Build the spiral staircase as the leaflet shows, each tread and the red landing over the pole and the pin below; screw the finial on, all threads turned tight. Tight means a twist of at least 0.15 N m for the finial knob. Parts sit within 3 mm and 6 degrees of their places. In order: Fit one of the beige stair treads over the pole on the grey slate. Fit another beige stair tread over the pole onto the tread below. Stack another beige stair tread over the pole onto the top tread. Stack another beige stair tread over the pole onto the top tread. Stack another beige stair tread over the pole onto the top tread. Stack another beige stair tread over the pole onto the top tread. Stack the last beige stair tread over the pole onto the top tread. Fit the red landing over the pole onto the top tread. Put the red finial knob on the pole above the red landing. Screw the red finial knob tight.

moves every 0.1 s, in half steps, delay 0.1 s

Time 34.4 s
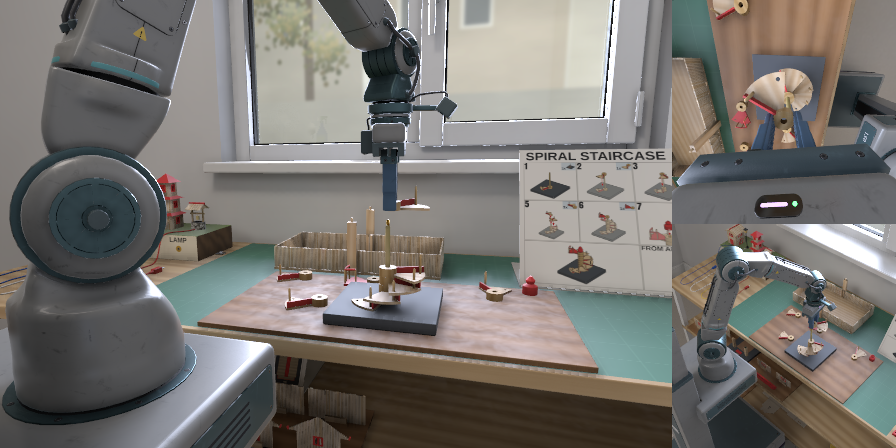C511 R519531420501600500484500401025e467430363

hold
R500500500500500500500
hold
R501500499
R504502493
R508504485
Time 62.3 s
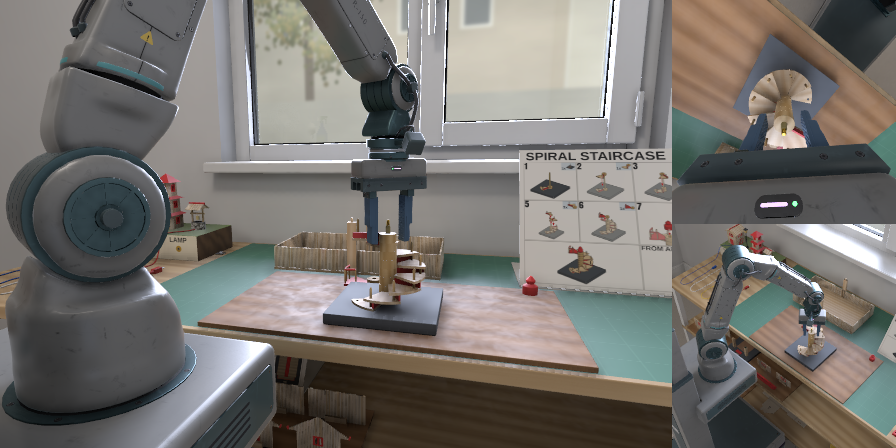C511 R520544416500600500407500464046e469432369

R498448520500496500500
R496442543500492500500
R495460571500486500500
R493490591500482500500
R494528595499480501500
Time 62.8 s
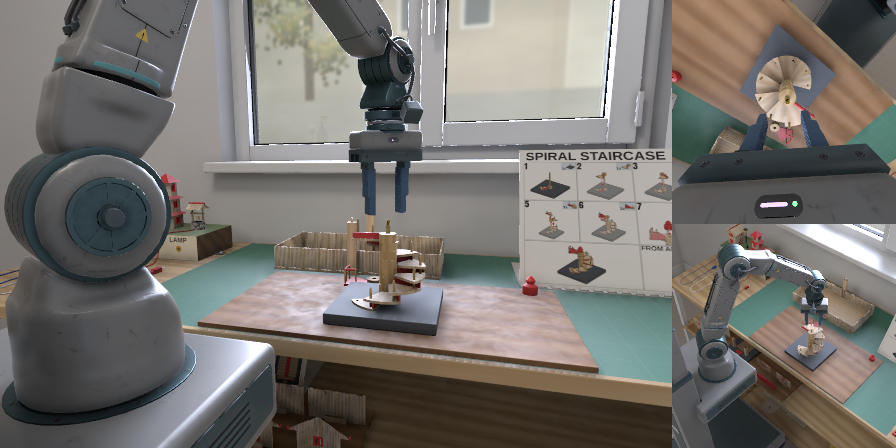C511 R519533424500600500409501459046e467431369

R496552588500478500500
R496574570500478500500
R496584558501480499500
R498592544500482500500
R499588534501484501500
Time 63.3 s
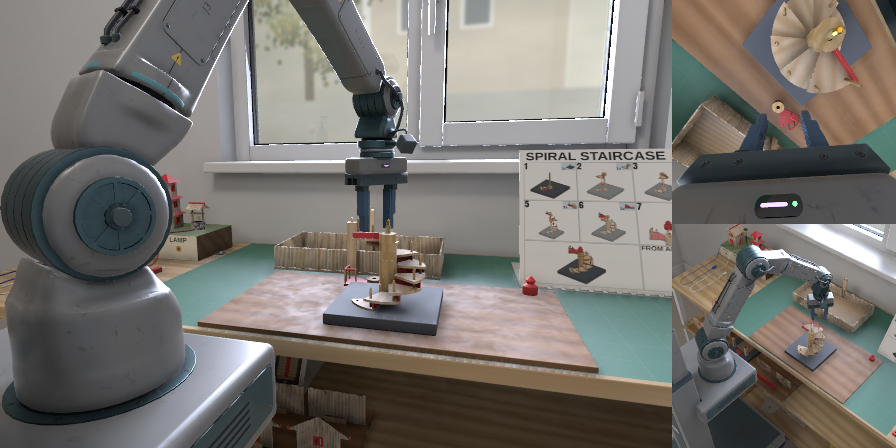C511 R518547445500600499418500443046e476440384

R498570523503490500500
R501548514501496499500
R499524507
hold
hold
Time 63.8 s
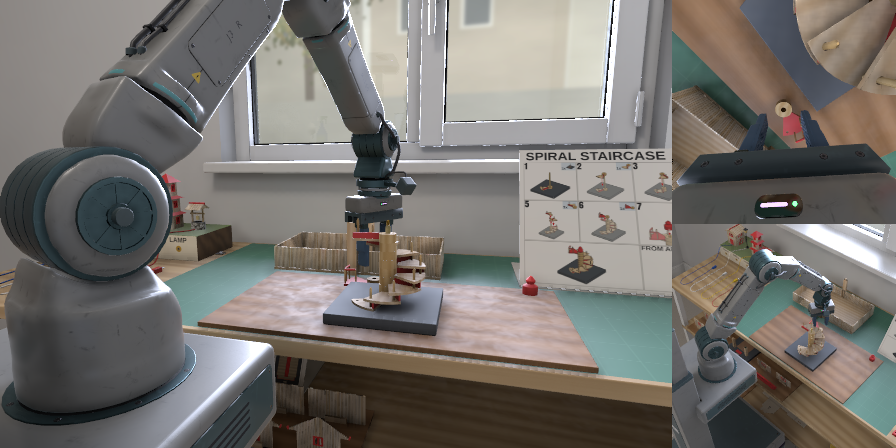C511 R517562451500600499423500436046e482448393

hold
R500512500
R501526499
R501540499500498500500
R501542499
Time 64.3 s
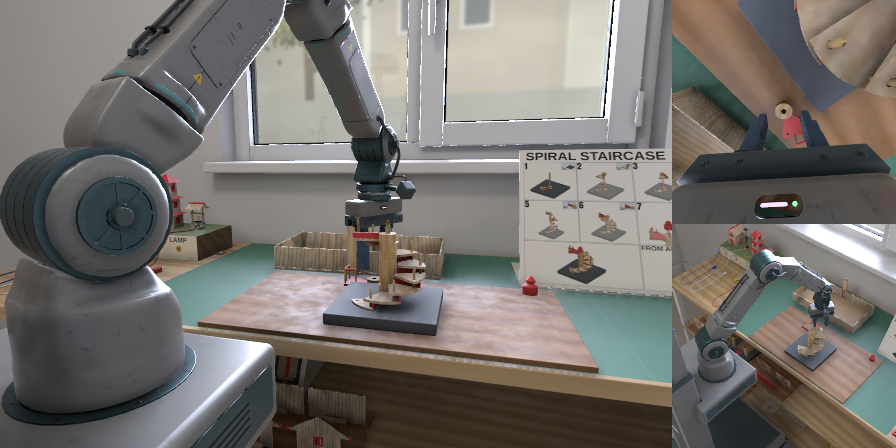C511 R517565450500600500423500437046e482449394

R499536499
R500526500
R500514500
hold
hold
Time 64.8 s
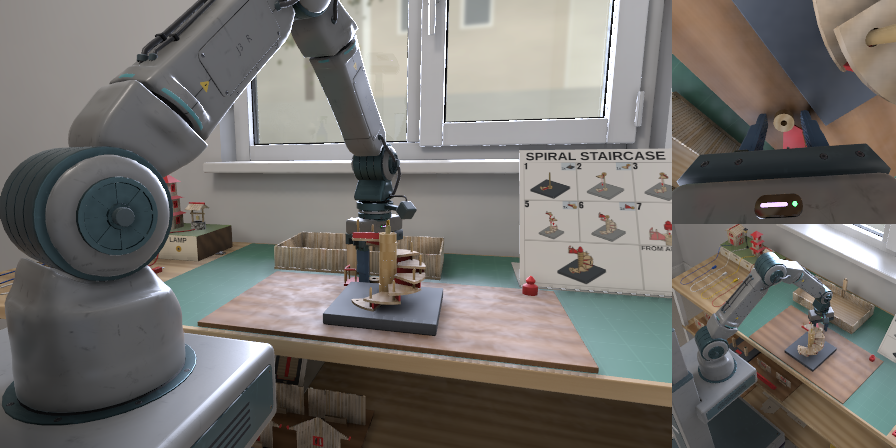C511 R518573450500600500423500436046e485452397

R499500499500500500468
hold
hold
hold
hold
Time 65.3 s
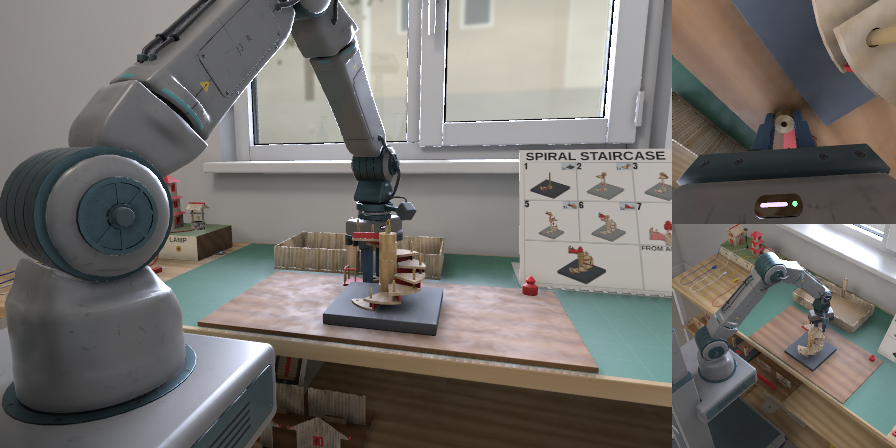C511 R517573450500600500423500436025e485452397

hold
R500484500
R499464499500498500500
R498436496500494500500
R498416490500488500500
R498402482500482500500
R495400473500478500500
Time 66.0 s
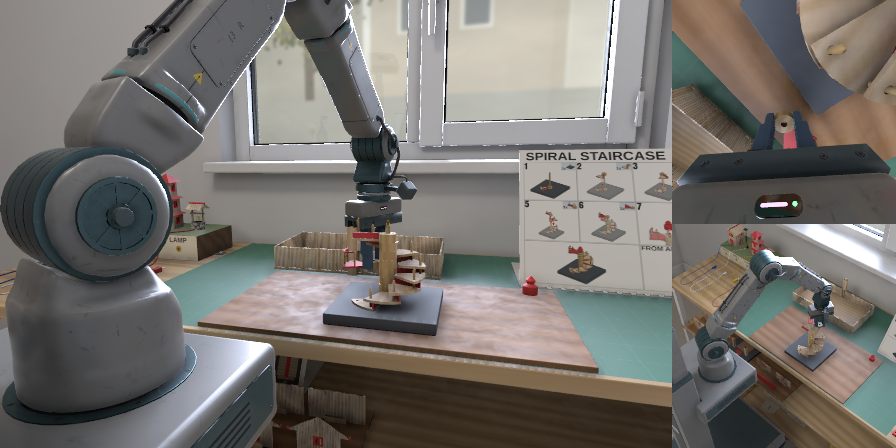C511 R517561449500600500426500433025e482447392

R491404462500476500500
R491410451499478501500
R489418438499478501500
R487430428499478501500
R483454417500478500500
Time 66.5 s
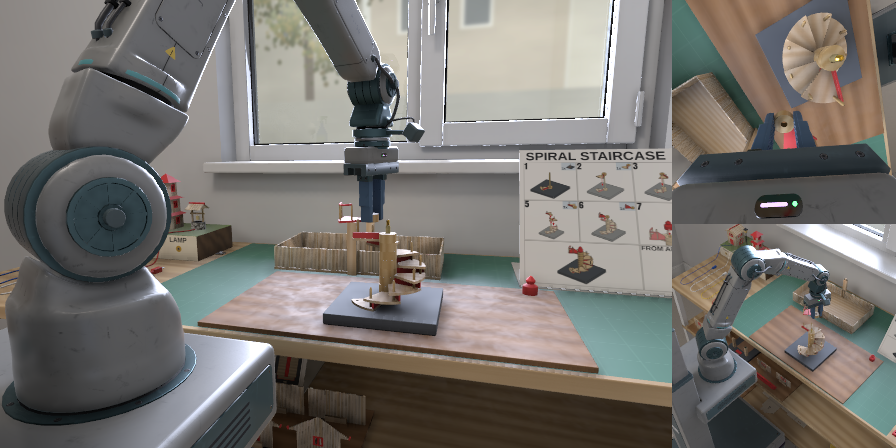C511 R515538439500600500441500420025e473435375

R483476414500482500500
R487496428499488501500
R491504451
R495506476
hold
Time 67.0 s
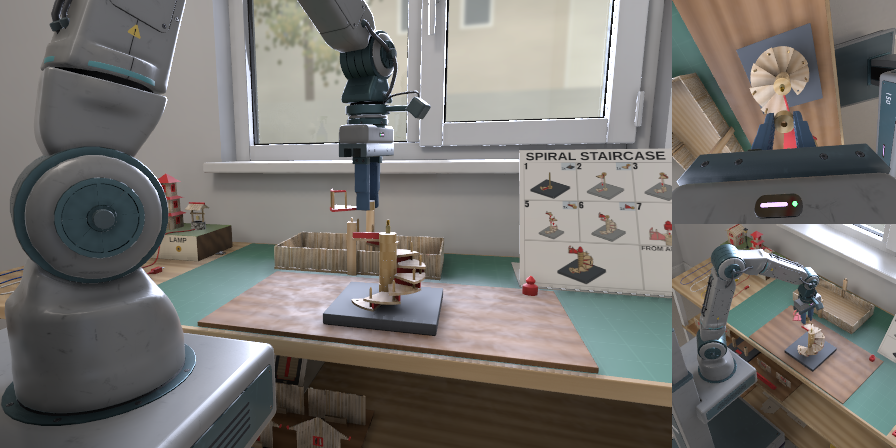C511 R512532420500600500452500412025e463429362

hold
R501500501
R503500500
R513502495
R525502490
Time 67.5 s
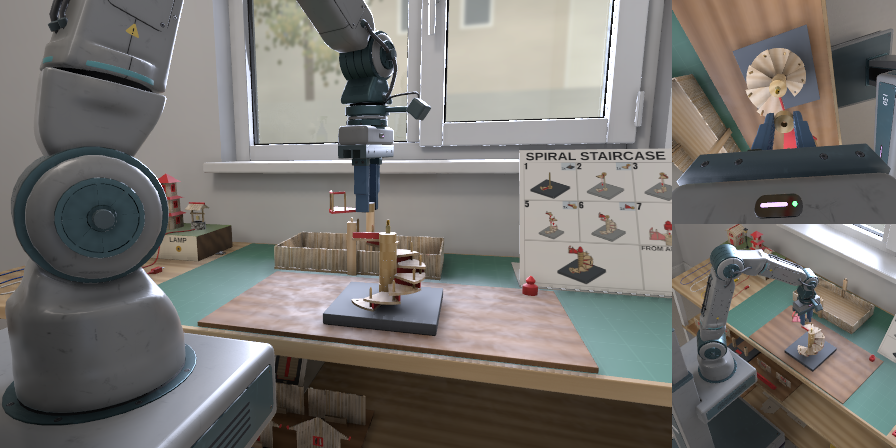C511 R512532419500600500452500412025e463429362

R540504485
R546506485500502500500
R534510490
R513514495
R500518500
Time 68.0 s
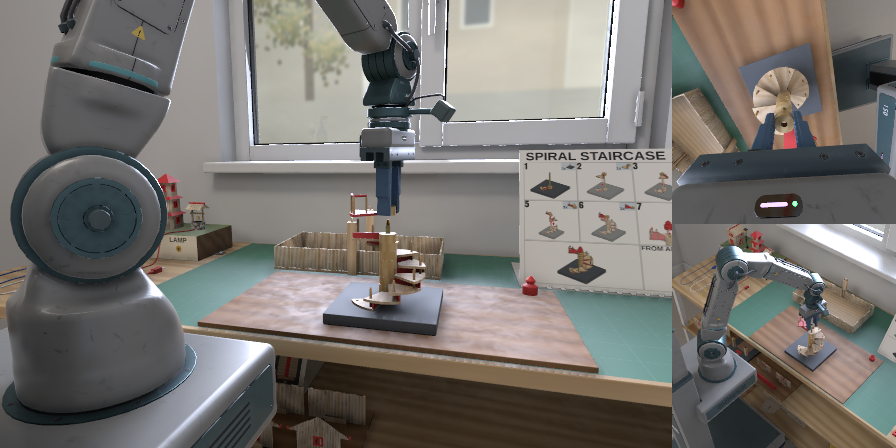C511 R520533417499600500451499413025e467430363

R499520501
R500520500
R500520500
R501522499
R503522500
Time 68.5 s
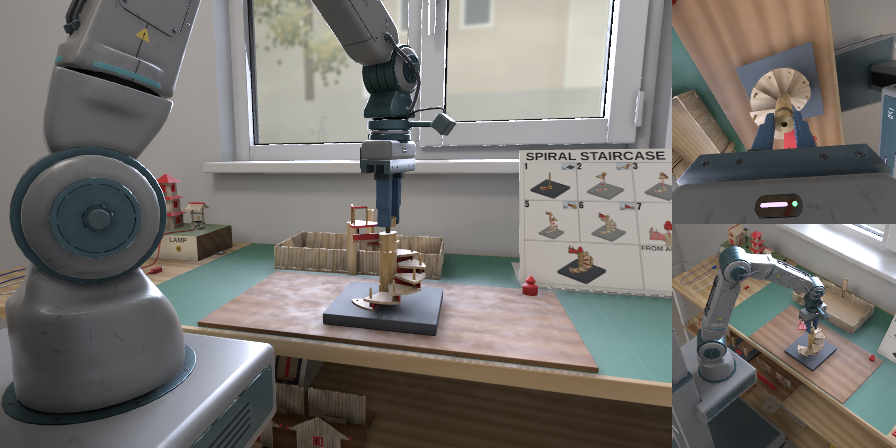C511 R520538417499600500451500413025e469431365

R500512500
hold
hold
R500500500
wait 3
R500500500500500500521
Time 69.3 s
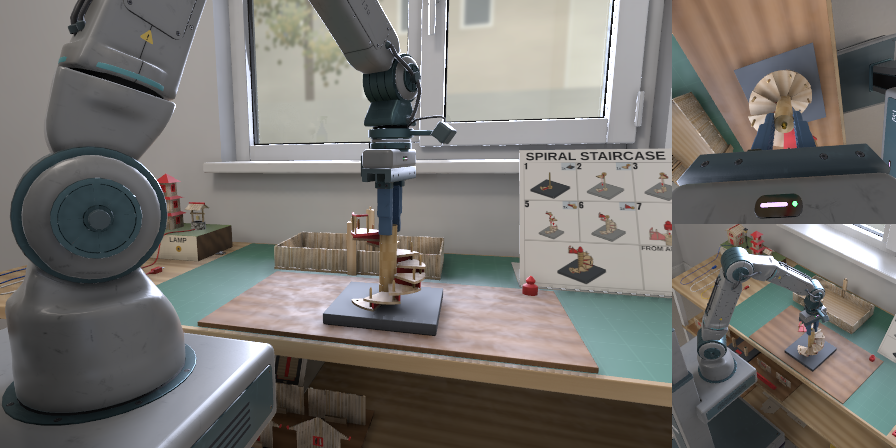C511 R520541417500600500451500413025e471431365

hold
hold
hold
R500494500
R500476500
R510462504500504500500
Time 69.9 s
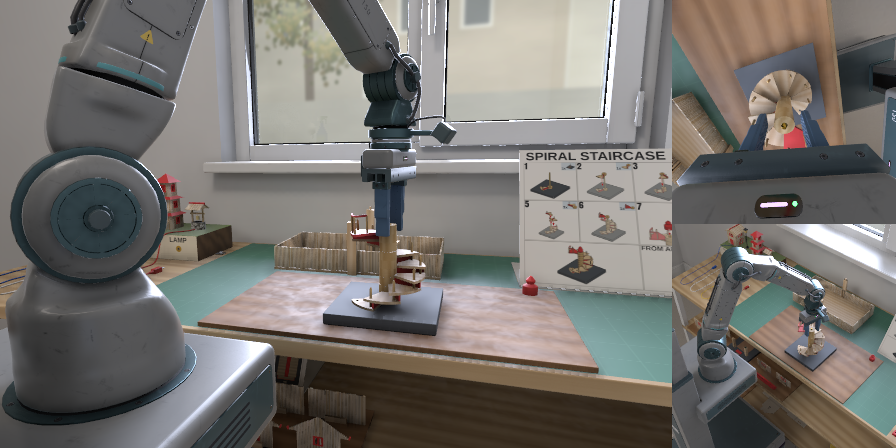C511 R520541416500600500451500413046e470431365

R534458510500510500500
R560474517500518500500
R574502519500528500500
R579524520500536500500
R579532520500540500500
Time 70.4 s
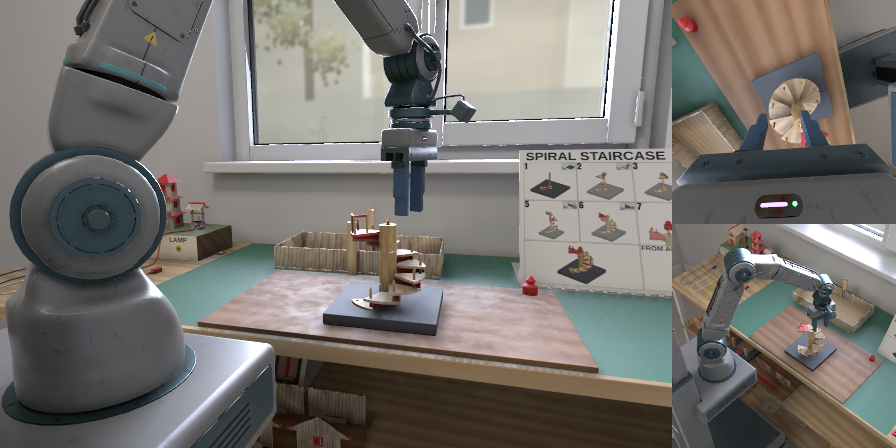C511 R530534420500600500441500419046e474433367

R576534521500540500500
R575534522500538500500
R576534521501538499500
R576534521501538499500
R574536519501538499500
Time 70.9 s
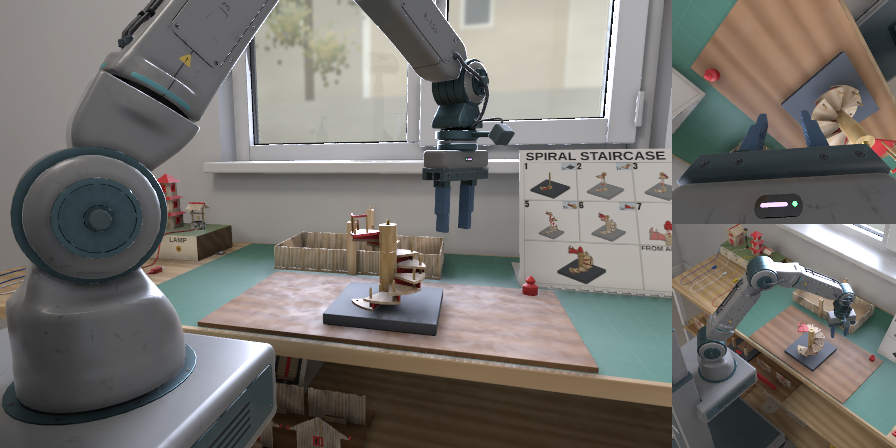C511 R550542425499600500417499444046e489443377

R573536521500538500500
R574536519499540499500
R574536519499540499500
R576538521501538499500
R580540522501534499500
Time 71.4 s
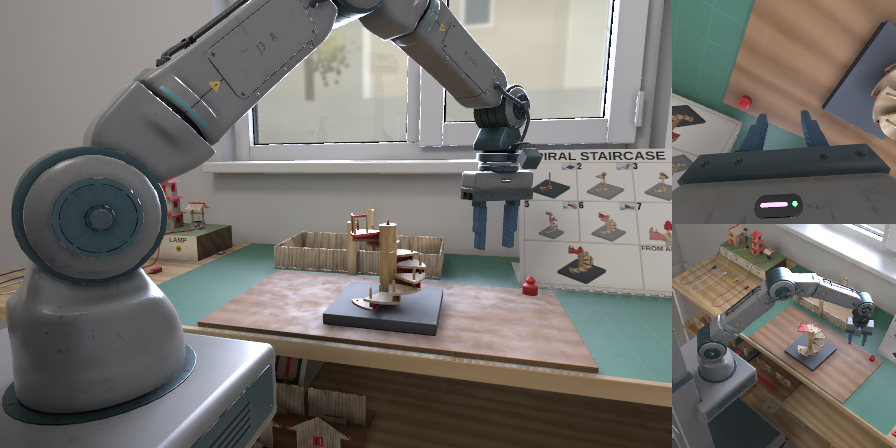C511 R569551430499600499403499476046e502458386

R576538521501526499500
R560532517501516499500
R540522509
R519510503
R506502503500500500500
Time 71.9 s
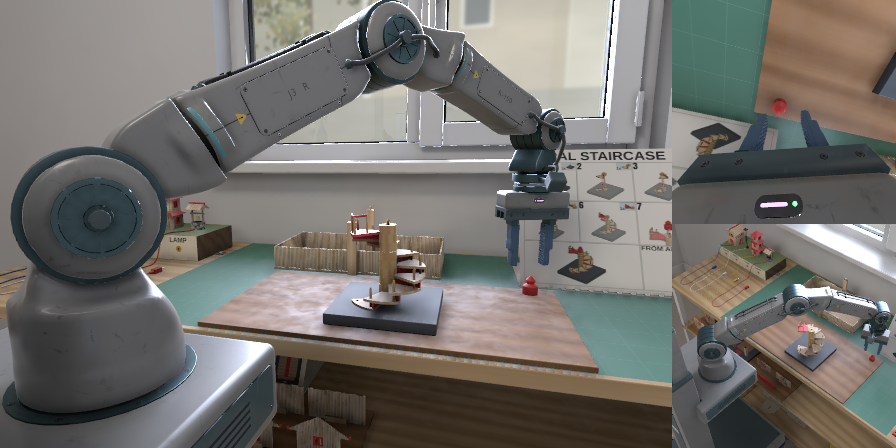C511 R586560435500600500400500496046e513477392

R500498500
hold
R500506500
R501518501
R501536501
